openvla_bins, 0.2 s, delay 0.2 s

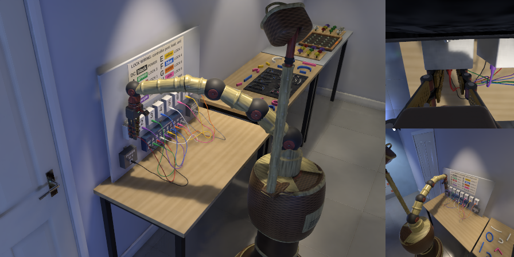R -313 30 2143, -6 83 56, 52 -45 72, 26. Base. Camera 1453, 1 -84 -54

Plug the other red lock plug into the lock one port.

158 126 106 130 127 130 49 128 128 128
